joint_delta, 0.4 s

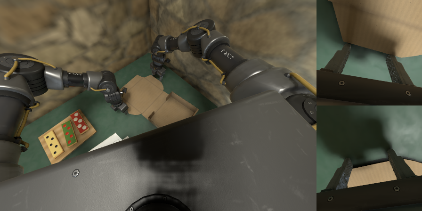R joints 81 13 -119 56 -53 6 21, 645 -193 17, 11 4 -99, -88 -46 -12, 70. L joints 84 9 -123 99 -63 -16 -57, 457 122 17, 8 8 -99, -83 -55 -11, 70. Torso joints 782. Base. Head -19 65. Camera 107 -19 676, 41 -14 -90, -33 -95 0

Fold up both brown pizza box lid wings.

R514504518530478498529501 L511505518508502505521501 B500500499
